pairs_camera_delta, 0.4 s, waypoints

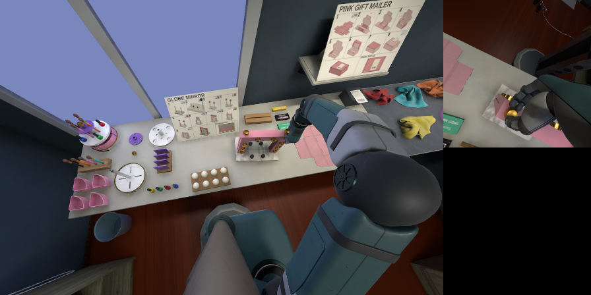R 327 -76 721, 9 -24 97, -12 96 25, 18, tips 15 31 124, 24 63 125, 7 66 125. Base. Head 80 67. Camera 913, 0 -39 -92

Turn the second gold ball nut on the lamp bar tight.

position x=+0 y=-1 z=+3 rotation rx=+0.0 ry=-0.1 rz=-0.3 grip=+21 thumb thumb_x=+0 thumb_y=-10 thumb_z=+0 index index_x=+0 index_y=+10 index_z=+0 middle middle_x=+0 middle_y=+9 middle_z=+0 | base forward=+0 left=+0 turn_left=+0.0 | head pan=-0.1 tilt=+0.0
